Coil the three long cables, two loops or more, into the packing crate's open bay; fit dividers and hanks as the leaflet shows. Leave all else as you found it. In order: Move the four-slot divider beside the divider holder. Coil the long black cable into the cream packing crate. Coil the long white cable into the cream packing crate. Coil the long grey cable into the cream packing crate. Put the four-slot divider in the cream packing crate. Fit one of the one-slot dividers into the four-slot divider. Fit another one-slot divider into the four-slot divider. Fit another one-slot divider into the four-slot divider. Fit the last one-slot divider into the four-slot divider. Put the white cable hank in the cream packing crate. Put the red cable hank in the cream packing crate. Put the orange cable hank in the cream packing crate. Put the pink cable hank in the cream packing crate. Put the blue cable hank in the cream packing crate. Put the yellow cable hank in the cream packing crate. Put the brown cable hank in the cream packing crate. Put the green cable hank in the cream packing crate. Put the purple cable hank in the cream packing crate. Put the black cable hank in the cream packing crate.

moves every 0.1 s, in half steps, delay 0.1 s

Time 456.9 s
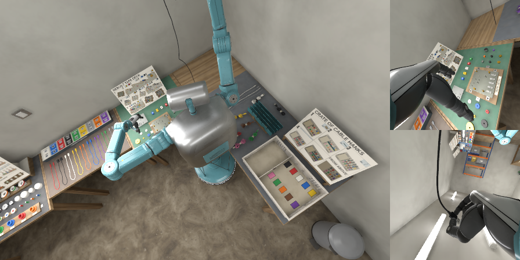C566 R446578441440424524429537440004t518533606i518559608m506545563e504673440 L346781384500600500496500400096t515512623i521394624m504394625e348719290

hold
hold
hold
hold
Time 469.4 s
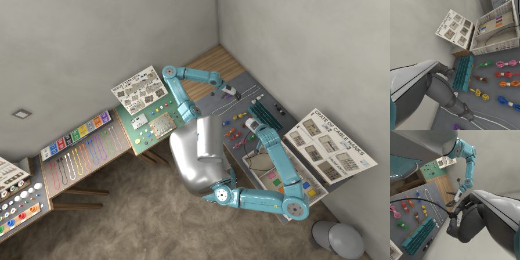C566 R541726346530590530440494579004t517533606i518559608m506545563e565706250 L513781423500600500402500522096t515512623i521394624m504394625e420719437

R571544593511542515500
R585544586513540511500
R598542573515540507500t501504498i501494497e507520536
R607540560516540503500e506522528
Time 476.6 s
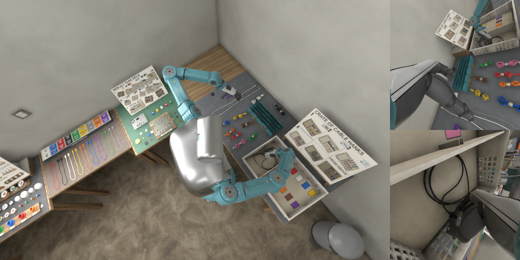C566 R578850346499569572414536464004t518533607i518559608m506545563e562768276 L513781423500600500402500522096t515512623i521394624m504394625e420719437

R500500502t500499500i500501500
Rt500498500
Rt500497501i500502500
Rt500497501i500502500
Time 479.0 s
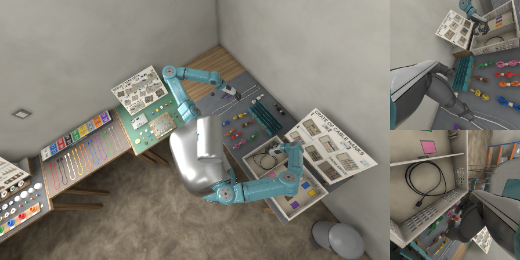C566 R576817343485569571422536448012t518528606i517566608m506543574e571738271 L513781423500600500402500522096t515512623i521394624m504394625e420719437

R498492496
hold
hold
B500500502
B502501507
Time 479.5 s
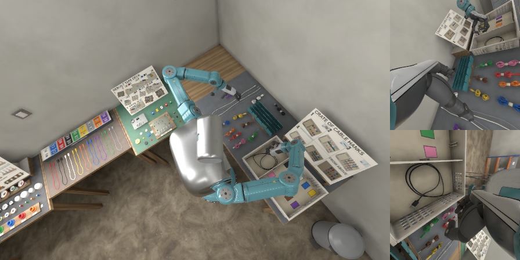C566 R575815342480569569426536443012t518528606i517566608m506543574e571738271 L513781423500600500402500522096t515512623i521394624m504394625e420719438

B504502515
B505503523
B507504531
B509505539
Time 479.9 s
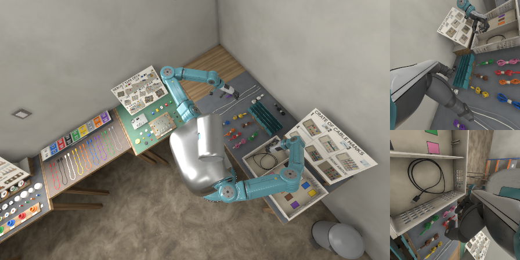C566 R575815348477569568429536440012t518528606i517566608m506543574e574738277 L509781426500600500402500518096t515512623i521394624m504394625e415719437

B510506546
B511507552
B513508557
B514509563
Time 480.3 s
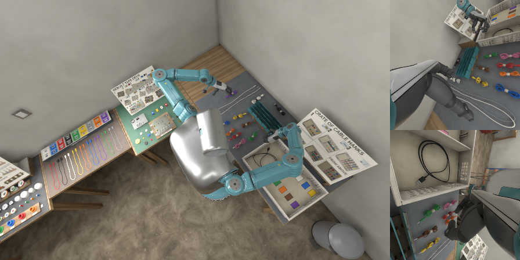C566 R572815367468569565438536430012t518528606i517566608m506543574e580738296 L496781435500600500400500504096t515512623i521394624m504394625e402719433

B515510568
B516511572
B516511576
B516511579
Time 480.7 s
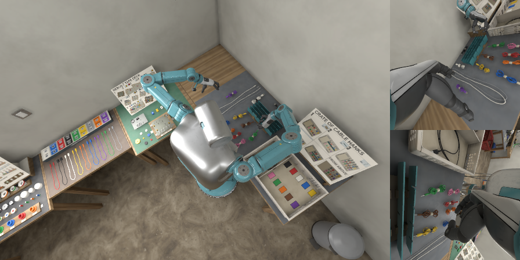C566 R562815395455569556454536419012t518528606i517566608m506543574e585738327 L474781446500600500401500484096t515512623i521394624m504394625e382719424

B517511580
B518512581
B518512581
B518511581
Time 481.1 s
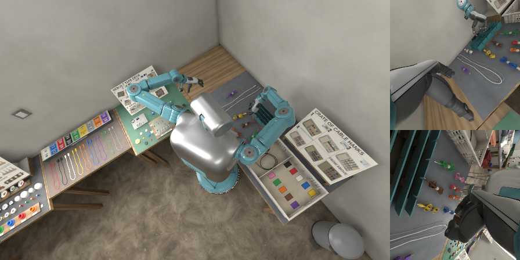C566 R543815424442569544475536410012t518528606i517566608m506543574e582738364 L446781452500600500408500460096t515512623i521394624m504394625e361719409

B517511580
B516511578
B516511574
B516510570
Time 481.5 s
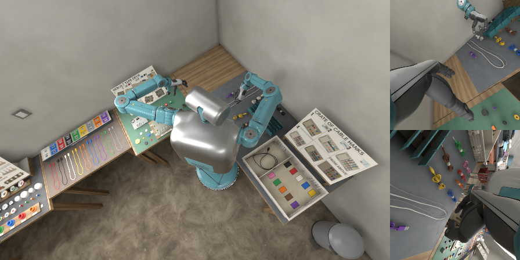C566 R518815448434569528498536407012t518528606i517566608m506543574e570738399 L416781451500600500421500439096t515512623i521394624m504394625e346719388

B515509566
B513509562
B512508556
B511507550
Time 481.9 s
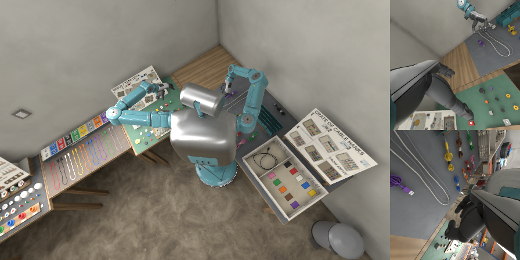C566 R496815461430569515515536408012t518528606i517566608m506543574e554738426 L395781446500600500434500425096t515512623i521394624m504394625e336719369

B510506543
B508505536
B506503528
B504502521
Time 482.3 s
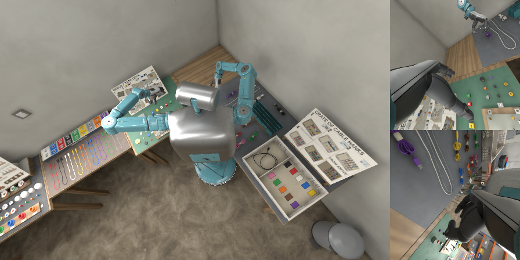C566 R475815470428569504529536411012t518528606i517566608m506543574e540738441 L378781438500600500446500416096t515512623i521394624m504394625e332719355

B503502513
hold
hold
hold
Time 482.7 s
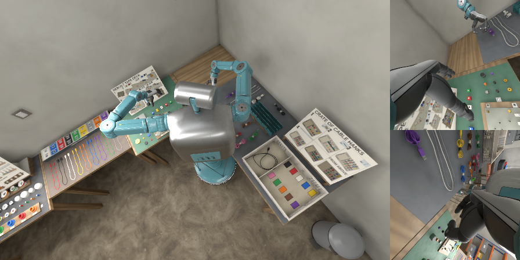C566 R469815471428569501533536413012t518528606i517566608m506543574e536738446 L373781436500600500450500413096t515512623i521394624m504394625e332719351

hold
hold
hold
R512500503508490501500
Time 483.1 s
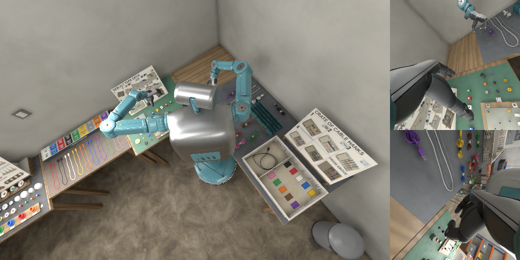C566 R469815471428569501533536413012t518528606i517566608m506543574e536738446 L374781436500600500450500413096t515512623i521394624m504394625e332719351

R527500506520480503500
R539500511529470506500
R547502513535462507500
R553500514539458507500
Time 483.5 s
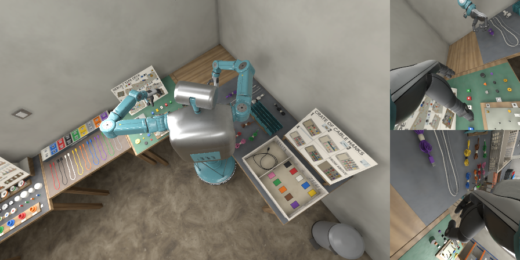C566 R474815472426567500543547423012t518528606i517566608m506543574e540736445 L374781436500600500450500413096t515512623i521394624m504394625e332719351

R555500514540456505500
R553500514540456505500
R553500514541456507500e549476480
R553502514541456507500
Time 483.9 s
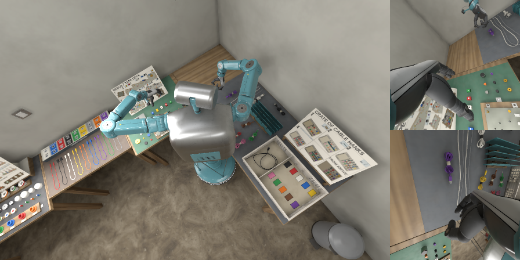C566 R485815475423564495560568457012t518528606i517566608m506543574e550732442 L374781436500600500450500413096t515512623i521394624m504394625e332719351

R553500514541458507500
R553500514541458507500e564510467
R555500514541456507500e567516461
R555500514541456507500e559512462
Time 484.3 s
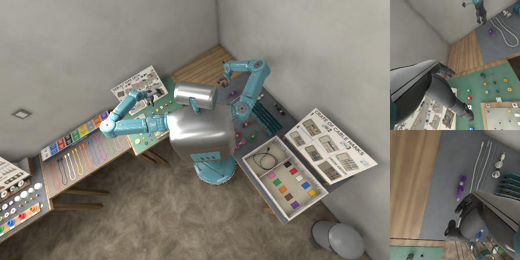C566 R496815478422562489562578499012t518528606i517566608m506543574e562731437 L373781436500600500450500413096t515512623i521394624m504394625e332719351

R553500514541458507500
R553502514541458507500
R553502514541458507500
R553502514541456507500
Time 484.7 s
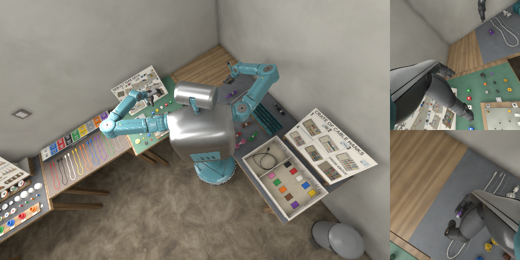C566 R506815481423562484554576537012t518528606i517566608m506543574e574734428 L373781436500600500450500413096t515512623i521394624m504394625e332719351

R553504512541456507500
R553504512541456507500
R553506514541458507500
R553508514541456507500
